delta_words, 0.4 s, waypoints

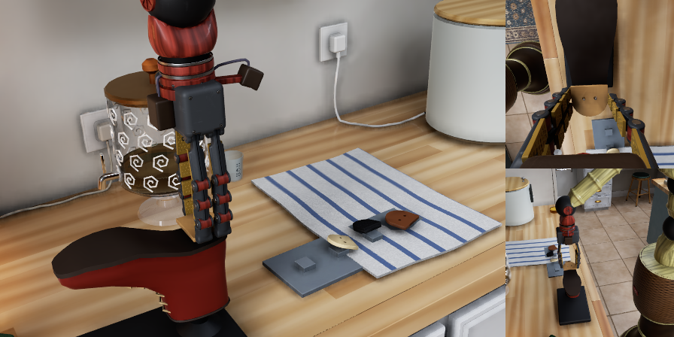R -85 391 694, 0 100 0, -48 0 88, 57. Camera 589, -2 43 90, 100 5 0

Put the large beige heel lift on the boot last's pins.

R right 1 down 10 tipaway 0 close 13
